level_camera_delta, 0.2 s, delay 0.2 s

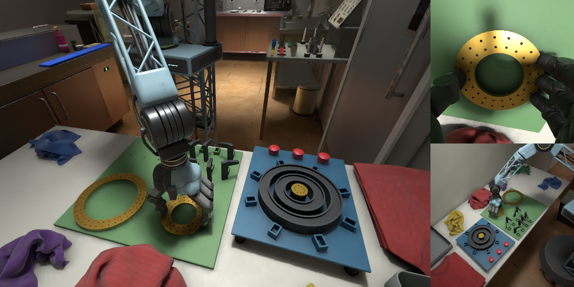R -99 490 357, 1 100 1, 100 -1 -4, 95, tips 0 -60 176, 30 53 178, 0 57 178, -30 53 178. Camera 533, -2 60 80, 100 3 0

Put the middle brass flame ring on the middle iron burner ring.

R525462502500500501485t500542493i500478498m500477499r500477498
